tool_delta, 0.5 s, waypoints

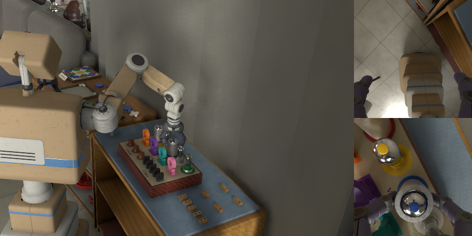R 38 958 1579, 2 98 21, 100 -1 -2, 43, tips 0 -29 145, 0 30 146. L -562 824 1691, 0 100 0, 100 0 -5, 126, tips 0 75 146, 0 -74 147. Base. Camera 1079, 3 46 89, 100 -6 0

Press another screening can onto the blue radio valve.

R504501480501487500519t500489501i500509500 L500501500500500500500 B500500500
